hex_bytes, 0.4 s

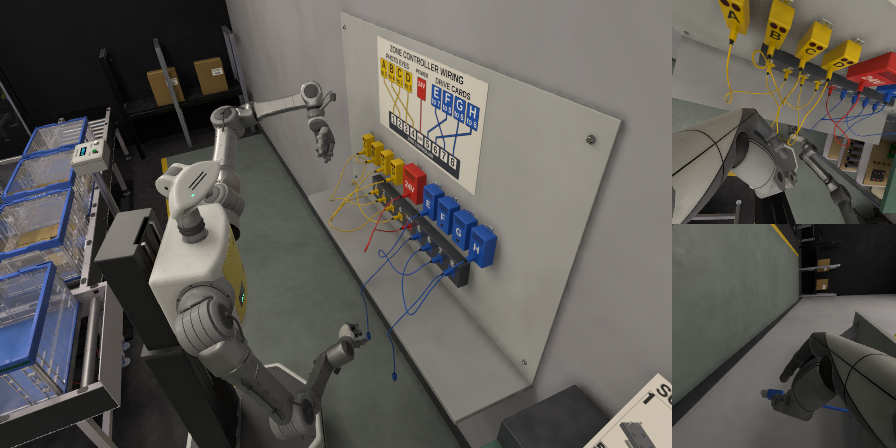R -29 1360 1038, 66 64 39, -50 -2 87, 10, tips 16 32 134, 16 70 135, 7 46 80, -11 44 71. L -108 685 1297, -12 38 -92, -34 -88 -32, 10, tips 15 -32 134, 16 -69 135, 7 -47 80, -11 -43 71. Base. Camera 1856, -6 60 80, 100 10 0

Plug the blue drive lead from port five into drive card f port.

7A181F8EC884842772E7B800800800800800800800800800800800800800800800800800800E5F800800800800800800800800800800800800800800800
